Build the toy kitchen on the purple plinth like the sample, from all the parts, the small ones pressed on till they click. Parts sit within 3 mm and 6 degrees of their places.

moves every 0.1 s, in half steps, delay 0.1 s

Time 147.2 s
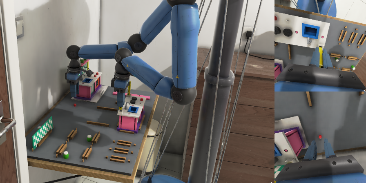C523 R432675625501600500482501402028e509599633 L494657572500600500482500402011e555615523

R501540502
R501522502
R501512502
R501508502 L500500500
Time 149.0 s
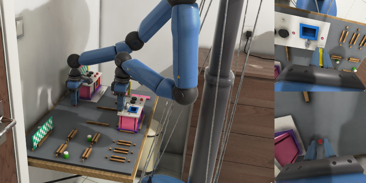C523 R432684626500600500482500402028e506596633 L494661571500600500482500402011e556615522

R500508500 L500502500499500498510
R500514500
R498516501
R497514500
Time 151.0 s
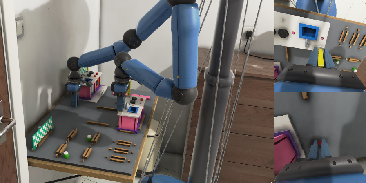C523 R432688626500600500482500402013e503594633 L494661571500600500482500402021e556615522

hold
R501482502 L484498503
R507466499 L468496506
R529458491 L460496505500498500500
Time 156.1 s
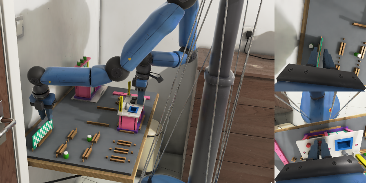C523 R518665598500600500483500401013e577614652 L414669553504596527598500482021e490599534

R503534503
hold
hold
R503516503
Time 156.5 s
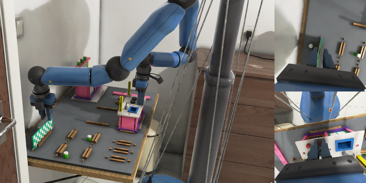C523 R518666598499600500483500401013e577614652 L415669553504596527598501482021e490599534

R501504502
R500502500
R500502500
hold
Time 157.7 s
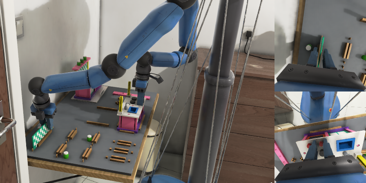C523 R518666599500600500483500401023e577614652 L415681553505596527598500482021e487596534

hold
hold
L500500500499500498478
hold
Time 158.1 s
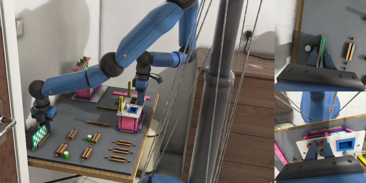C523 R518666599500600500483500401023e577614652 L415684553505596527598500482021e485596534

hold
hold
hold
hold
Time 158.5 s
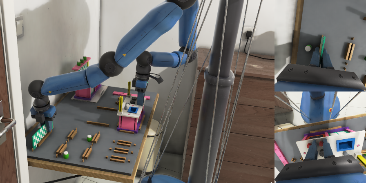C523 R518666599500600500483500401023e577614652 L415684553505596527598500482008e485595534

hold
hold
R500486500 L500482500
R501470502500500500523 L501462502
R500458513 L516442510
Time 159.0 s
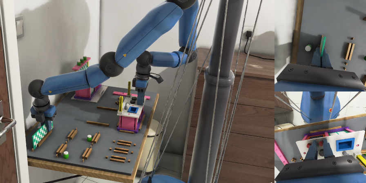C523 R518665599500600500483500401023e577614652 L415682553505596527598500482007e486596534

R502456530499500498500 L537430521
R504478557497502497500 L561436538
R505508583498502494500 L580450551
R505526595496500493500 L589460556
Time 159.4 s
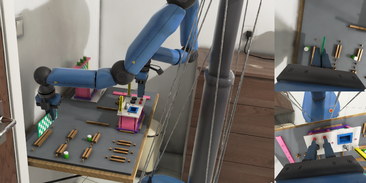C523 R518658605501600499483499402034e581613652 L422669558505596527598500482007e498604536

R505530598496500493500 L592462556
R505530601498502494500 L589464556
R503530600498502494500 L589464556
R503532600498500494500 L589462556
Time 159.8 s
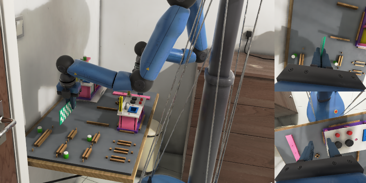C523 R519663627507600495482496402046e593610644 L441660570504596527598500482007e516612538

R503532602499500493500 L589462556
R503530602499502493500 L590462557
R503532602499502493500 L589462558
R502536592498500494500 L589462558
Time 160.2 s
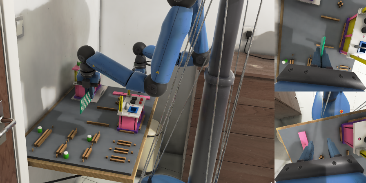C523 R520669646511599492481495402046e589612630 L458653580505596527598500482007e530615537

R502542577498500494500 L589464556500500500500
R501540551 L589462556
R499534524 L589462556
R499522508 L589462556
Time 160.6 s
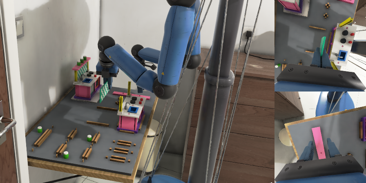C523 R520679665516598489480493402046e579614628 L480643594504596526598501483007e539616535

R501512502 L584466552
R500508500 L563482541
L542500528
L521510516
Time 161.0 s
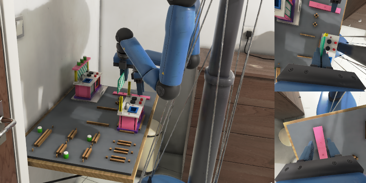C523 R521682666516598490480494402046e578614628 L497637604504596526598501483007e541616534

R500500500 L507512505
L501508502
R500500500 L500504500
L500502500
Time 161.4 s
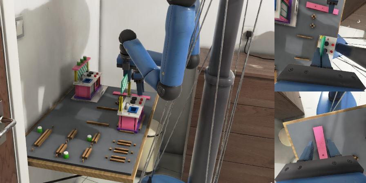C523 R520682666516598490480494402046e578614628 L500639606505596527598500483007e542616533

L500502500
R500500500
hold
hold
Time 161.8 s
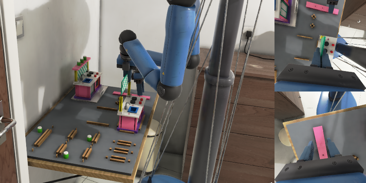C523 R520683666516598490480494402046e578614628 L500639606504596527598500482007e542616533

L503502500
L503504500
L503506500
L500508500
L500508500
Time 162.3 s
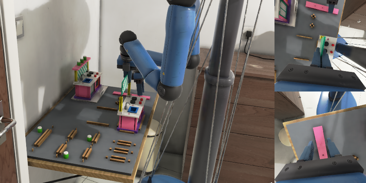C523 R520683666516598490480494402046e578614628 L501640606505596527598500482007e543616533

L500508500
L500506500
hold
hold
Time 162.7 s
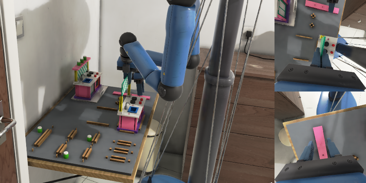C523 R520683666516598490480494402046e578614628 L501642606505596527598500482007e543616532

L500516500
L500536500
L502558499
L502572499
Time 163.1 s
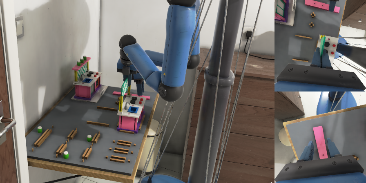C523 R520683666516598490480494402046e578614628 L501646606505596527598500482007e544616531

L502560499
L499536498501500502511
L499516498
hold
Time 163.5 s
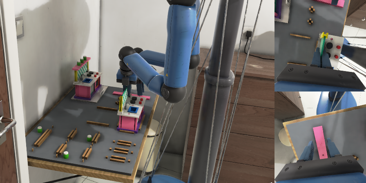C523 R520683666516598490480494402046e578614628 L501658606504596527598501482007e546616528

L500502500
hold
hold
hold
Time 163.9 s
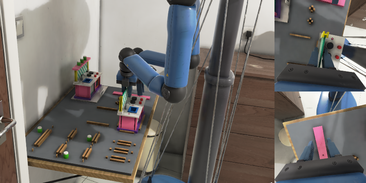C523 R520683666516598490480494402046e578614628 L501659606504596527598501482018e547616528

hold
hold
R502510499
R502520499
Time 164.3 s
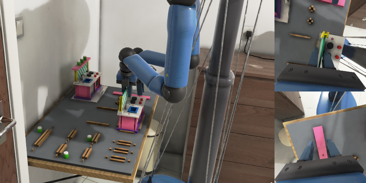C523 R520683666515598490480494402046e578614628 L501659606504596527598501482018e547616528

R502522499
R502520499
R499512498
R500504500
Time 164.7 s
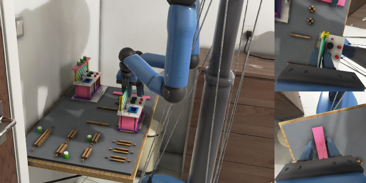C523 R521688665516598490480494402046e578614629 L501659606504596527598501482018e547616528

R500500500
R500500500500500500460
R500500500500500500460
R500500500500500500460
R500500500500500500460
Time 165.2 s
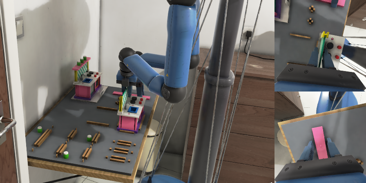C523 R521688665516598490480494402040e578614629 L501659606504596527598501482018e547616528

hold
hold
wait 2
R500484500 L500482500
R499464498 L500462500
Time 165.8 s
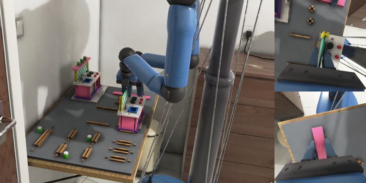C523 R521687665516598490480494402031e578614629 L501659606504596527598501482018e547616528

R492442491 L500436500
R486428486 L500416500499500498516
R483440483500504500500 L493428495
R479458481500512500500 L485454489498504501500
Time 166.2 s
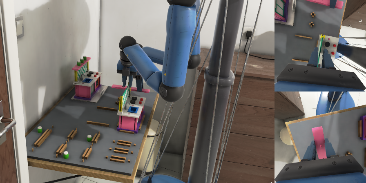C523 R518674663515598491479494402031e579614629 L500644606504596527598501482021e544616531

R470464473499522498500 L473478478498516504500
R456462464499530498500 L461494470495526507500
R444464453498534501500 L448506460492530509500
R436470447498536501500 L438514455492534509500
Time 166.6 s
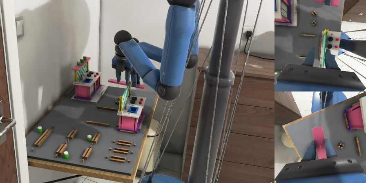C523 R511666657514598488462494408031e576615632 L493640600504597524595504469034e542616534

R434474443498536501500 L435516451492536509500
R435474442498538501500 L436516449492536512500
R441474440500538500500 L436516449492536512500
R448474439500536500500 L436516452493536511500
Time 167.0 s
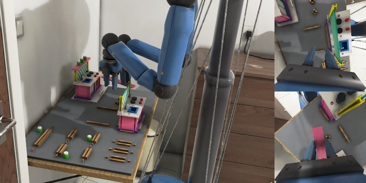C523 R496660644510598485438494422031e569616637 L479643590502598518583508444034e538616536

R457474437498536501500 L436516452493536511500
R466474435498538501500 L435514451492534512500
R474474433498538501500 L435514451491534511500
R480474430498536501500 L435514451491536511500
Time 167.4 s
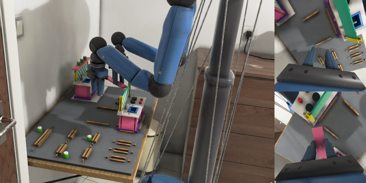C523 R488655630505598483419494442031e563616638 L465647579499599512564510424034e533615537

R492474428498536501500 L436516452492536512500
R500472426498538501500 L436516452492536512500
R509474424499538498500 L436514452493536511500
R515474422499536498500 L435514451493536511500
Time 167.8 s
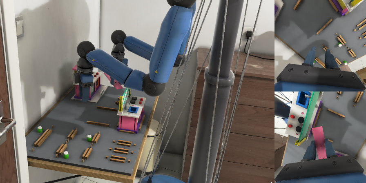C523 R486649614500598482406494467031e561616638 L450651568494600507540509409034e527615538

R522474421500536500500 L435514451492536512500
R526474420498536501500 L434514453492536512500
R529474420497538500500 L434514453492534512500
R528474421499536498500 L434514453492534512500
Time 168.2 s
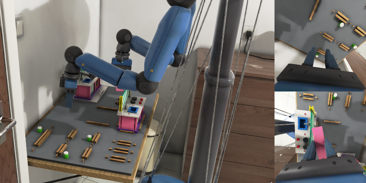C523 R491643596495598483400493494031e561616638 L435654558487599505514507401034e520613538

R523478431500532500500 L437516454492536509500
R519486445500528500500 L440516457492534509500
R513500466499518498500 L456516469495526510500
R507512484 L474518482495516507500
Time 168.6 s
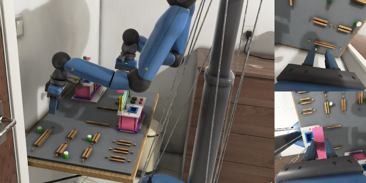C523 R496640582491598484402494517031e559616636 L422658548481598504488501401034e512611536

R503514495 L487526490497508503500
R500510500 L492528494
R500508500 L495522497
R500504500 L497514500
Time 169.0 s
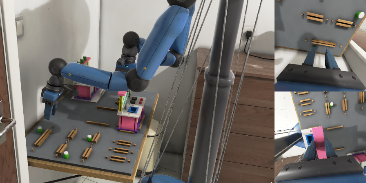C523 R496642581491598484402494518031e559616636 L419663546480598503482500402034e510610536

R500502500 L500508500
hold
hold
L500500500
hold
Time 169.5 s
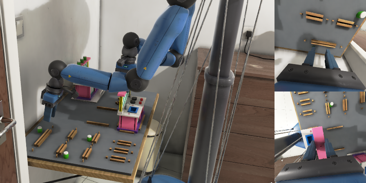C523 R496643581491598484402494518031e559616636 L419665546480598503482500402034e510610536

L500500500
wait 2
R502502499
R500504497
R500506497
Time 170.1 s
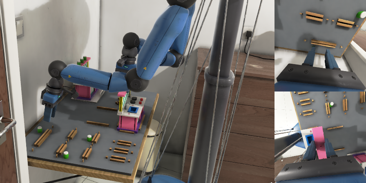C523 R496643581491598484402494518031e559616636 L419665546479598503482500402034e510610536

R500508500
R500510500
R500510500500502500500
R501508502
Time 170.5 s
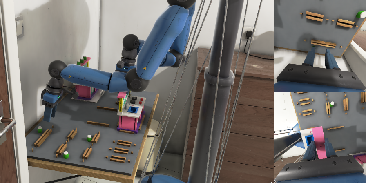C523 R496645580491598484402494518031e560616636 L419665546480598503482500402034e510610536

hold
hold
R500500500498500501510
hold
hold
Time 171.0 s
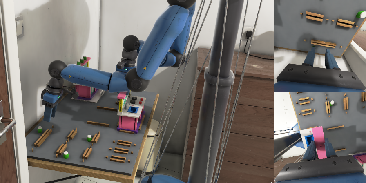C523 R496646581491598484402494519031e560616637 L419665546479598503482500402034e510610536

hold
hold
hold
R500484500 L489510509
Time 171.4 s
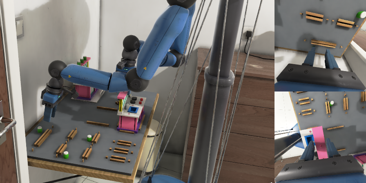C523 R496646581491598484402494519041e560616637 L419665546480598503482500402034e510610536

R498470501500500500529 L476522518
R493470516 L456538532
R485478539 L443552541
R475486563 L449548536
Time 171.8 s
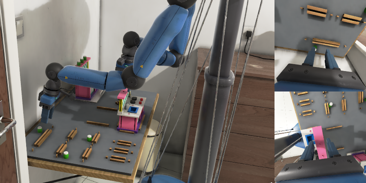C523 R496642581490598484402493519042e559616636 L415668548480598503483500402034e504607537

R467494585 L462536527
R465500595 L480522514
R464502596 L494514505
R462510595 L501508502
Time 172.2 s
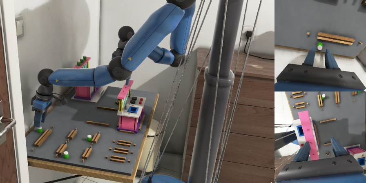C523 R489640599491598483402494519070e561616638 L404679556480598503482499402034e493601541

R462518595 L500504500
R464526594 L500504500
R463532592
R464532588
